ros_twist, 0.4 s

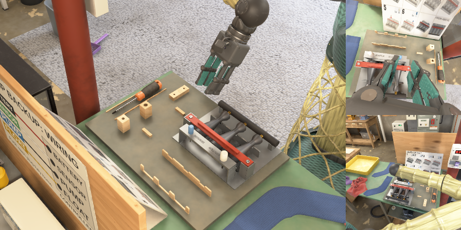R 613 -360 239, 46 -21 -86, -42 -91 0, 32. Camera 1481 71 1108, -59 -37 -72, -54 84 1

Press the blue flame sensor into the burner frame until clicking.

finished: true
